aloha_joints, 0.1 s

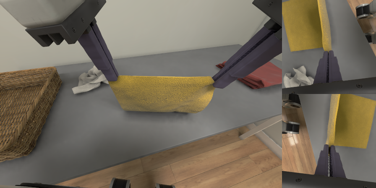R joints 139 49 -95 116 -55 92 -21, 353 -157 1023, 21 14 -97, 98 0 22, 4. L joints 128 38 -82 114 -59 95 -10, 352 101 1023, 21 -13 -97, -98 0 -21, 2. Torso joints 199. Base. Head 6 46. Camera 150 8 1170, 69 7 -72, 10 -100 0
[2.240, 0.671, -1.429, 1.984, -1.038, 1.665, -0.169, 0.01, 2.434, 0.857, -1.660, 2.033, -0.959, 1.603, -0.365, 0.03, 0.199, 0.000, 0.000, 0.000, 0.099, 0.799]

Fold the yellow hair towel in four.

[2.235, 0.666, -1.434, 1.972, -1.042, 1.668, -0.174, 0.00, 2.427, 0.853, -1.662, 2.020, -0.962, 1.606, -0.375, 0.05, 0.199, 0.000, 0.000, 0.000, 0.098, 0.799]
